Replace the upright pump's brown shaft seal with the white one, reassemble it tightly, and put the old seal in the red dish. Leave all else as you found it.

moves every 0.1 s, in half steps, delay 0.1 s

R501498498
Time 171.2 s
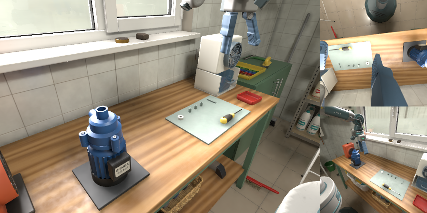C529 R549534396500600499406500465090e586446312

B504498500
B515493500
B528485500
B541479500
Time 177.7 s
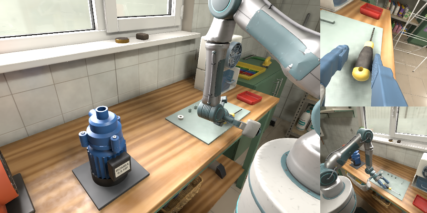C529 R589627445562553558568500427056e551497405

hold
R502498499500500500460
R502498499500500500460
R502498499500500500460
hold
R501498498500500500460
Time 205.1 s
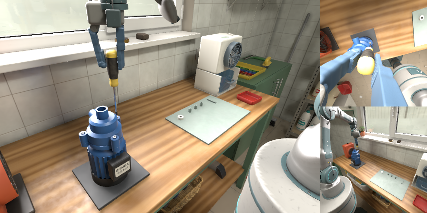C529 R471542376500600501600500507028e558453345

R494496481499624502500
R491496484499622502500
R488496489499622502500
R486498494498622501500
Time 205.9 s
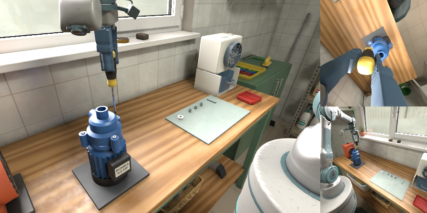C529 R465542372501600500475500403028e553456345

R491496511501624502500
R494496514501624502500
R497498518501624502500
R499498519501622502500
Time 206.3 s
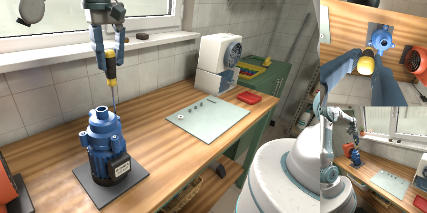C529 R462542375501600499414500450028e551457346

R505496517502622501500
R508496514502620501500
R511496509502612501500
R512498505501596502500
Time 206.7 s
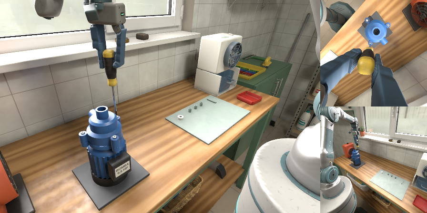C529 R462543379500600500410500545028e551458348

R509498502502558499500
R506498500502522499500
hold
R504498499500500500500
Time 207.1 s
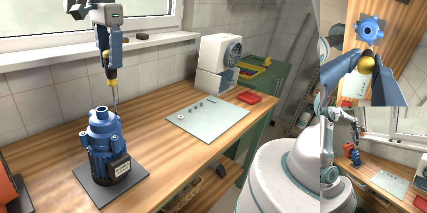C529 R463543380500600500432500573028e551457348

hold
R506502498
R506508498500498500500
R501506498500484500500
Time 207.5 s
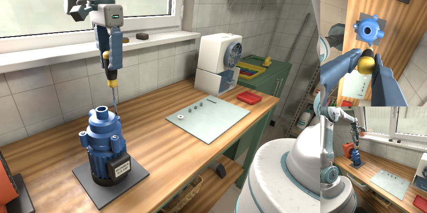C529 R464544380500600500431500573028e551457348

R498500494500464500500
R495500489500428500500
R493500483500398500500
R496498480500384500500
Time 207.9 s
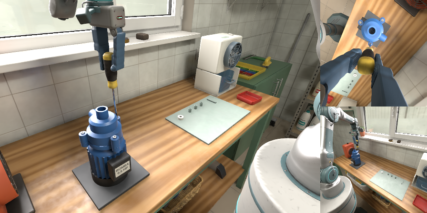C529 R462544378501600500410500543028e550458347

R500498479498382501500
R506498479498380501500
R511498480498380501500
R514498483498380501500
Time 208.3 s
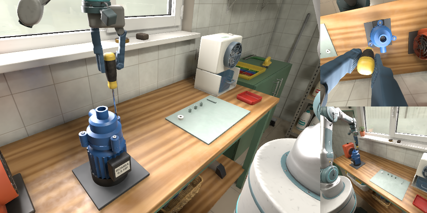C529 R462544375500600501409501459028e551457346

R517498487498382499500
R518498491497382497500
R521498494499382496500
R522498498499380498500
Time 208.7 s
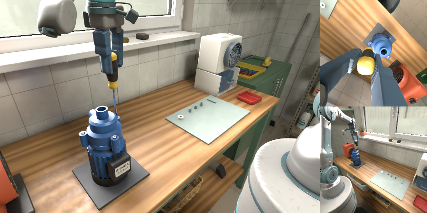C529 R465544373499600501471501404028e554455344

R521498502499380498500
R520498505501382496500
R517498508501382496500
R516498512501382498500
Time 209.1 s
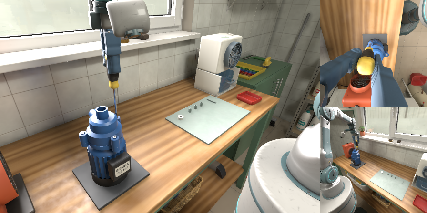C529 R469544373499600500554501416028e557454344

R515498514501380498500
R509498516503380497500
R505498517503382497500
R501498516503382497500
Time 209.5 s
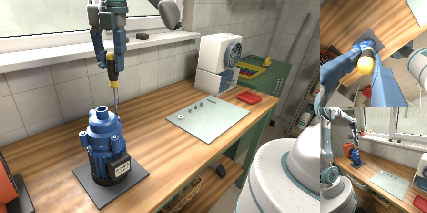C529 R470544377500600499599500487028e558454345

R498498515504382499500
R495498512504380501500
R494498508504388501500
R497498503502428501500
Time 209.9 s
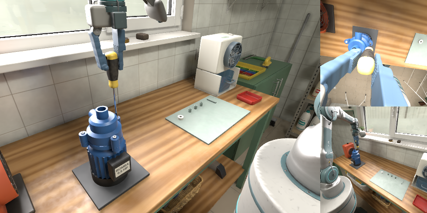C529 R469544380500600499568500574028e555455347

hold
hold
hold
R501492498500508500500
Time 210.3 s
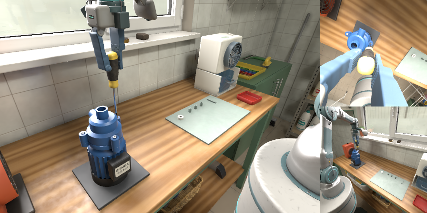C529 R469544380500600500559500581028e555455347

R505486496500524500500
R510486491501564502500
R516490483501600502500
R515494479500618500500
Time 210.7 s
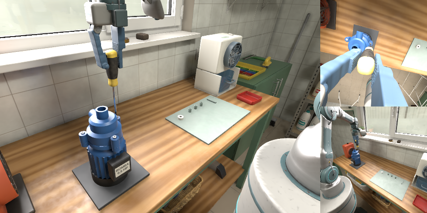C529 R470542378499600500587500550028e557454346

R508496479498622501500
R499498482498622501500
R495498483498622501500
R493498483498624501500
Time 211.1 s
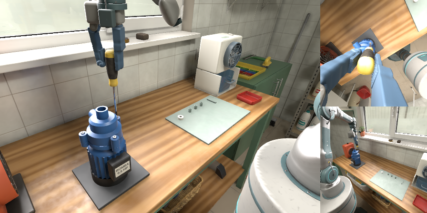C529 R470542375500600501597500475028e558453345

R491496484499624502500
R488496487499624502500
R485496492499624502500
R485498498499622502500
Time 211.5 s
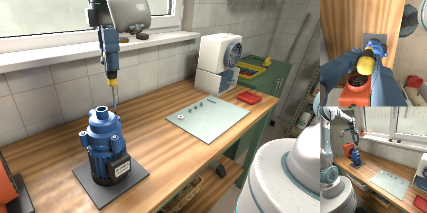C529 R467542372501600500540500408028e556454344

R484496501499622502500
R485496505499624502500
R486496508501624502500
R491496513501622502500
